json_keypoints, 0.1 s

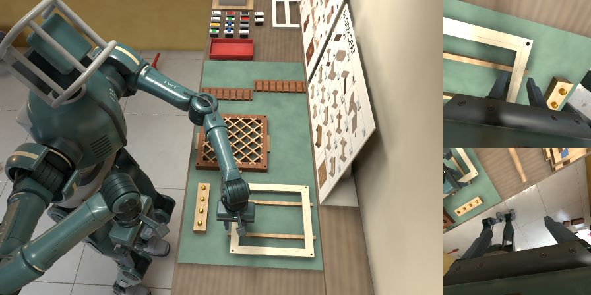R 360 -298 1188, 0 0 -100, 0 -100 0, 110. L 525 -65 908, -1 0 -100, -97 -24 1, 42. Base. Camera 682 -624 2057, -20 58 -79, 95 30 -2
{"right": {"points": [360.2, -297.8, 1307.7, 360.4, -232.7, 1187.7, 360.2, -362.7, 1187.6]}, "left": {"points": [526.4, -65.2, 1028.5, 495.2, -72.0, 908.7, 555.2, -57.3, 908.2]}, "base": [0.0, 0.0, 0.000]}

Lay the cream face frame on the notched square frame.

{"left": {"points": [526.4, -65.2, 1023.5, 495.2, -72.0, 903.7, 555.2, -57.3, 903.2]}}
